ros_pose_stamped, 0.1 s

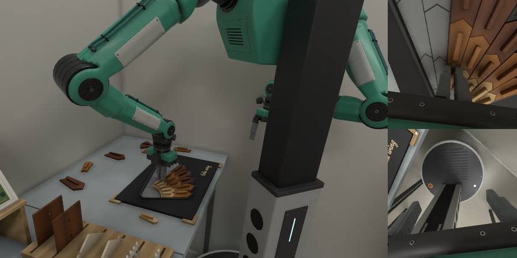R 176 -132 179, -3 15 -99, 12 -98 -16, 110. L 201 307 37, 0 0 -100, -81 -59 0, 7. Base. Camera -623 543 561, 86 -38 -34, -38 -92 7
right_pose: {position: {x: 0.1763, y: -0.1316, z: 0.1791}, orientation: {x: -0.995, y: -0.058, z: 0.008, w: 0.078}}
right_gripper: {position: 0.1100}
left_pose: {position: {x: 0.2009, y: 0.3068, z: 0.0369}, orientation: {x: -0.891, y: 0.455, z: 0.002, w: 0.001}}
left_gripper: {position: 0.0068}
base: {forward: 0.0000, left: 0.0000, turn_left: 0.000}

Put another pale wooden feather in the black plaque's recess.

right_pose: {position: {x: 0.1765, y: -0.1314, z: 0.1791}, orientation: {x: -0.995, y: -0.058, z: 0.008, w: 0.078}}
left_pose: {position: {x: 0.2010, y: 0.3063, z: 0.0352}, orientation: {x: -0.892, y: 0.451, z: 0.002, w: 0.001}}
left_gripper: {position: 0.0218}
base: {forward: 0.0000, left: -0.0001, turn_left: 0.000}
